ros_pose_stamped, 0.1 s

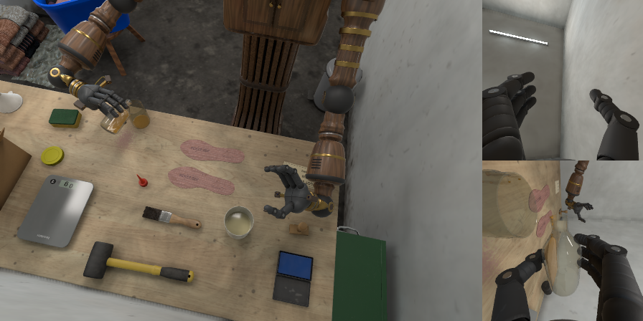R 478 -434 147, 31 93 -16, -4 19 98, 48, tips 0 -34 144, 23 26 146, 0 31 146, -23 31 146. L 658 91 237, 15 -75 64, 98 2 -19, 88, tips 0 54 145, 23 -52 146, 0 -51 147, -23 -52 147. Camera 915 27 936, -42 -4 -91, -20 98 4
right_pose: {position: {x: 0.4784, y: -0.4336, z: 0.1466}, orientation: {x: 0.085, y: 0.758, z: 0.632, w: 0.136}}
right_gripper: {position: 0.0476}
right_thumb: {thumb_x: 0.0000, thumb_y: -0.0340, thumb_z: 0.1445}
right_index: {index_x: 0.0230, index_y: 0.0264, index_z: 0.1464}
right_middle: {middle_x: 0.0000, middle_y: 0.0314, middle_z: 0.1464}
right_ring: {ring_x: -0.0230, ring_y: 0.0312, ring_z: 0.1465}
left_pose: {position: {x: 0.6583, y: 0.0910, z: 0.2371}, orientation: {x: 0.225, y: 0.357, z: -0.661, w: 0.621}}
left_gripper: {position: 0.0877}
left_thumb: {thumb_x: 0.0000, thumb_y: 0.0541, thumb_z: 0.1447}
left_index: {index_x: 0.0230, index_y: -0.0520, index_z: 0.1461}
left_middle: {middle_x: 0.0000, middle_y: -0.0513, middle_z: 0.1469}
left_ring: {ring_x: -0.0230, ring_y: -0.0521, ring_z: 0.1470}

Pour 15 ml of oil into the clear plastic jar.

right_pose: {position: {x: 0.4781, y: -0.4328, z: 0.1474}, orientation: {x: 0.083, y: 0.758, z: 0.632, w: 0.136}}
right_gripper: {position: 0.0327}
right_thumb: {thumb_x: 0.0000, thumb_y: -0.0151, thumb_z: 0.1397}
right_index: {index_x: 0.0230, index_y: 0.0165, index_z: 0.1433}
right_middle: {middle_x: 0.0000, middle_y: 0.0199, middle_z: 0.1445}
right_ring: {ring_x: -0.0230, ring_y: 0.0180, ring_z: 0.1436}
left_pose: {position: {x: 0.6567, y: 0.0925, z: 0.2381}, orientation: {x: 0.225, y: 0.357, z: -0.660, w: 0.622}}
left_gripper: {position: 0.0880}
left_thumb: {thumb_x: 0.0000, thumb_y: 0.0540, thumb_z: 0.1447}
left_index: {index_x: 0.0230, index_y: -0.0519, index_z: 0.1459}
left_middle: {middle_x: 0.0000, middle_y: -0.0517, middle_z: 0.1469}
left_ring: {ring_x: -0.0230, ring_y: -0.0524, ring_z: 0.1469}
